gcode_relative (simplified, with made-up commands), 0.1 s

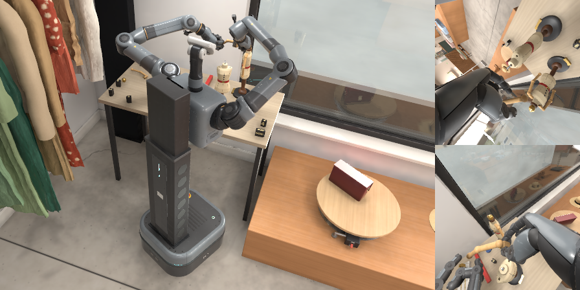R 491 139 444, 13 68 -72, 85 -46 -27, 1, tips 15 34 123, 25 58 124, 6 45 64, -14 43 57. L 487 248 421, 95 -9 -28, 23 83 51, 18, tips 17 -22 124, 26 -70 125, 6 -44 74, -13 -40 66. Base. Camera -967 -1008 1428, 56 47 -68, 69 -72 8

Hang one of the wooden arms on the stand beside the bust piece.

T1 G91 G1 X-3.6 Y4.9 Z-1.7 A-1.9 B-0.6 C2.0 S0.3
T2 G91 G1 X-6.1 Y11.6 Z-2.2 A2.6 B1.2 C-1.7 S18.2
